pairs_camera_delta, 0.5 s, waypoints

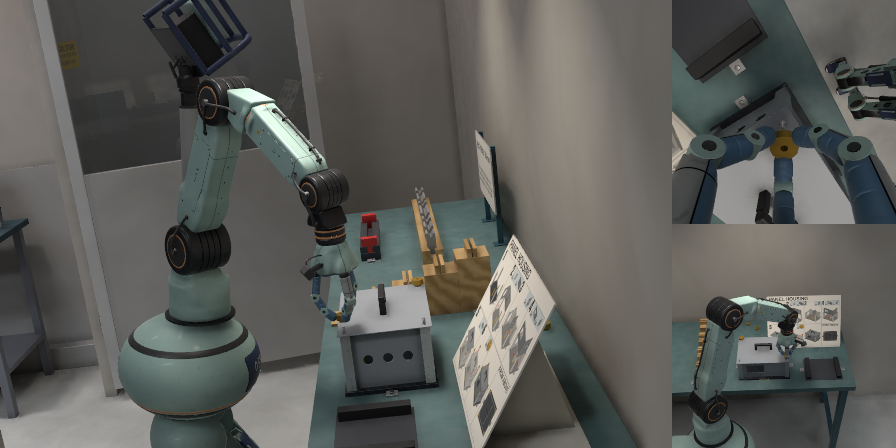R 11 177 1768, 13 96 25, -44 -17 88, 19, tips 0 -17 146, 14 9 146, -17 9 146. Base. Camera 1636, -13 -96 -24

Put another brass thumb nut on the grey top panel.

position x=+1 y=+7 z=-1 rotation rx=+0.2 ry=+0.8 rz=-0.2 grip=-15 thumb thumb_x=+0 thumb_y=+11 thumb_z=-5 index index_x=-17 index_y=-7 index_z=-9 middle middle_x=+17 middle_y=-10 middle_z=-10 | base forward=+0 left=+0 turn_left=+0.0
